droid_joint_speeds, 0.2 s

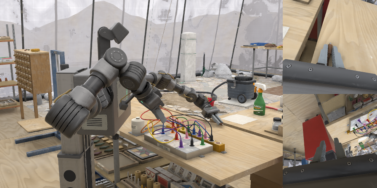R joints 114 85 -61 138 -83 35 124, 359 -359 321, 37 46 -80, -61 77 16, 24. L joints 73 65 -110 52 0 52 -108, 619 571 26, 60 -60 -53, -71 -70 0, 13. Torso joints 732. Base. Camera 502 -1510 659, -18 96 -21, 98 18 -2

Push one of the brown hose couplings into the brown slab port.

[0.00, -0.01, 0.00, -0.01, 0.00, -0.01, 0.00, 0.78, 0.47, 0.15, -0.20, 0.27, -0.30, -0.07, -0.05, 1.00, -0.001, 0.000, 0.000, 0.00]
